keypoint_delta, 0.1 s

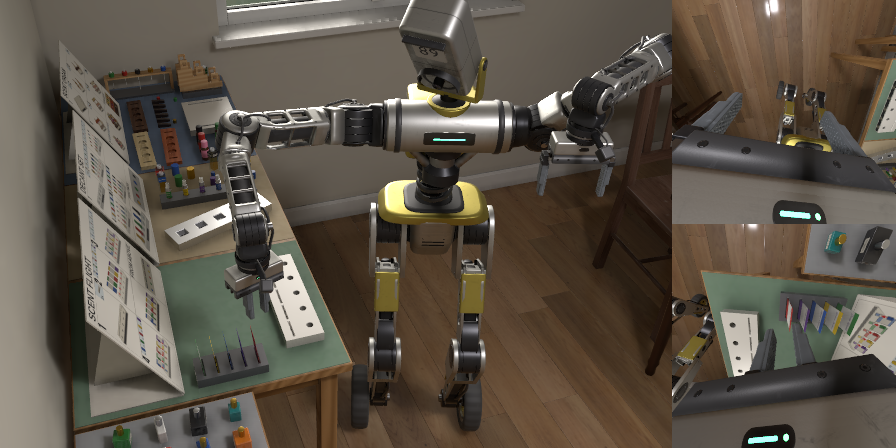R -160 1047 1109, 0 100 0, -81 0 -59, 24. L 481 825 1230, 0 100 0, -100 0 2, 110. Base. Camera 2015, 0 60 80, 100 0 0

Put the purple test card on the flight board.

R473529494505500488494500507 L500500500
